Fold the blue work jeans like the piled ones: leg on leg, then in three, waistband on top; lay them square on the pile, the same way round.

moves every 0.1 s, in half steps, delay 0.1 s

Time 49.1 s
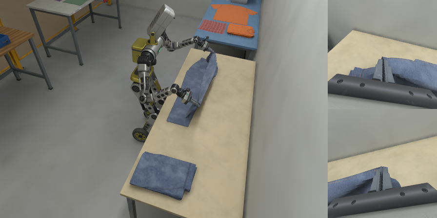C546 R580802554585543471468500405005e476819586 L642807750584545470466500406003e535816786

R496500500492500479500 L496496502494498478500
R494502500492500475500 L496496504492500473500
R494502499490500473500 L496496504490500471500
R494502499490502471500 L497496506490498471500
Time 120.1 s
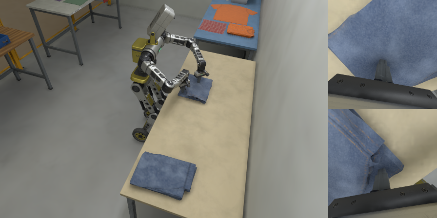C546 R560850643500600500420500440000e521784583 L601848680500600500412500453000e579781747

hold
L500502500
R500504500 L500506500
R500510500 L500508500
R500514500 L500508500
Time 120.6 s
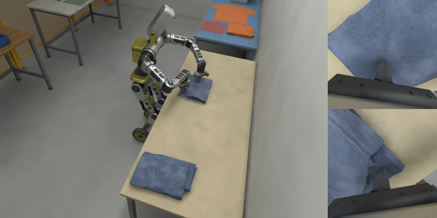C546 R560851643500600500420500440000e521784583 L601849680500600500412500453000e579781747

R500514500 L500510500
R500512500 L500510500
R500512500 L500510500
hold
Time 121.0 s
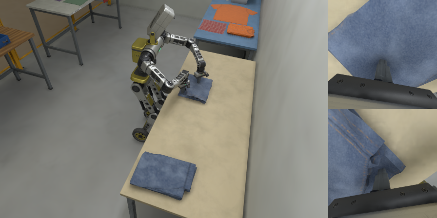C546 R560852643501600500420500440000e521785584 L601850680500600500412500453000e579782747

L500510500
hold
L500512500
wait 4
R500512496500496502500 L496512500500498502500
R503512488500490502500 L490512503500490502500
R506512481500486502500 L484512505500484502500
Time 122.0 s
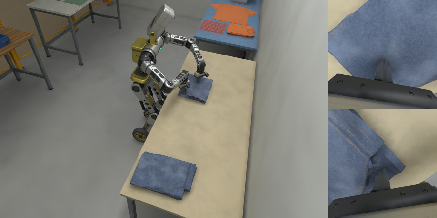C546 R560852643501600500421500439000e521785584 L601850680500600500412500452000e579782747

R506512477500484500500 L480512506500484502500
R506512477500482500500 L479514508502484502500
R506512477498482502500 L479514508502482502500
R508512477498484502500 L476514506502482502500
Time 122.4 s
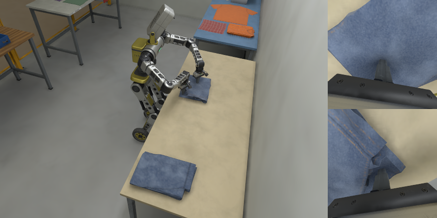C546 R562852640501600500429501430000e520784582 L598850680501600499418500442000e578782749

R508512479498484502500 L476514506500482502500
R506512479498484500500 L476516506500482504500
R508512481500484500500 L478514506502484504500
R507512485500486502500 L480514506502488502500
